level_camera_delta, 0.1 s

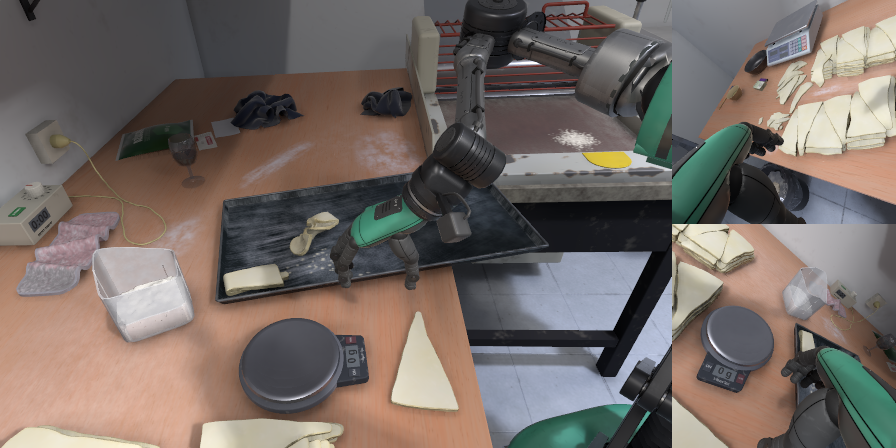R 31 435 442, 0 100 2, -99 0 17, 76, tips 15 1 124, 21 92 125, 4 92 125, -13 93 121, -28 95 107. L 172 285 35, 0 100 0, 75 0 66, 96, tips 15 12 123, 21 -106 124, 4 -106 125, -13 -107 122, -28 -104 102. Camera 1388, -4 60 80, 100 7 0

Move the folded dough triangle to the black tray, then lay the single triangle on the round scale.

R524512454500495499501t500500500i500501500l500500500 L500500500
